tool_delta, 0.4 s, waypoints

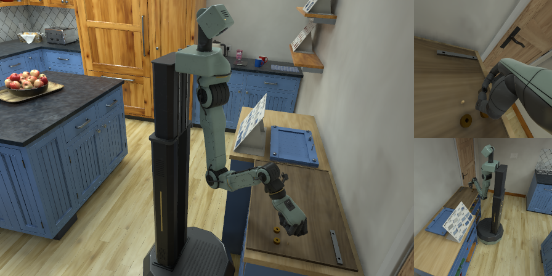R 387 851 812, 9 100 -1, 62 -6 -79, 4, tips 22 39 128, 24 70 131, 8 53 76, -13 50 68. Base. Camera 912, 3 48 88, 100 -6 0

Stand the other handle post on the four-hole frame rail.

R581462471501501491496t501509496i502491495m500500500r500501499 B500500500
